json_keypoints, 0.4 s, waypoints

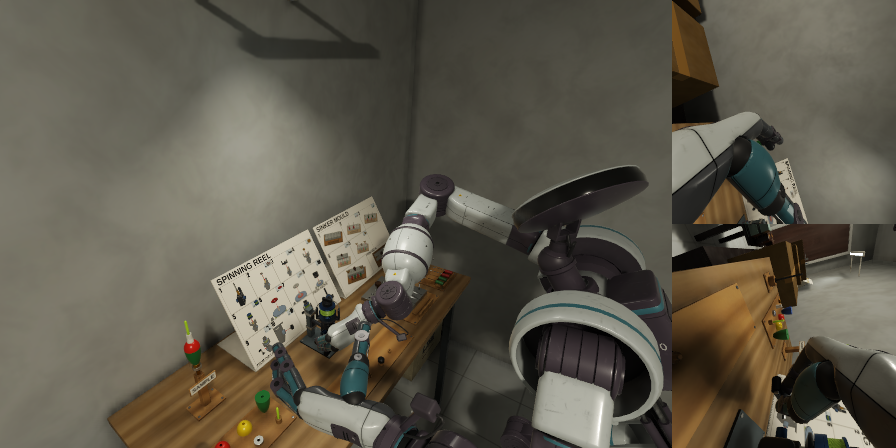R 672 260 79, 73 -2 -68, 14 98 12, 0, tips 19 45 154, 25 64 155, 9 56 79. L 450 531 409, 69 -72 12, -72 -65 24, 119, tips 21 14 152, 30 -130 154, 6 -130 154. Base. Camera 170 866 817, 54 -73 -41, -81 -58 -3
{"right": {"points": [584.5, 262.9, 161.2, 670.8, 250.2, 78.2, 673.7, 269.9, 80.6], "thumb": [19.2, 45.4, 153.6], "index": [25.1, 63.9, 154.7], "middle": [8.6, 55.6, 79.1]}, "left": {"points": [368.2, 617.0, 394.0, 400.2, 485.7, 425.3, 500.7, 576.0, 392.3], "thumb": [21.5, 13.6, 151.9], "index": [29.9, -129.7, 153.6], "middle": [5.8, -130.2, 154.5]}, "base": [0.0, 0.0, 0.000]}

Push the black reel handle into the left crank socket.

{"right": {"points": [591.4, 254.9, 161.6, 677.6, 243.8, 78.2, 680.2, 263.5, 80.8], "thumb": [23.2, 54.8, 150.6], "index": [25.1, 62.4, 153.2], "middle": [8.6, 55.6, 78.1]}, "left": {"points": [368.2, 616.9, 394.0, 400.2, 485.6, 425.3, 500.7, 575.8, 392.4], "thumb": [21.3, 13.5, 151.9], "index": [29.9, -129.5, 153.6], "middle": [5.8, -130.1, 154.5]}, "base": [0.0, 0.2, 0.000]}
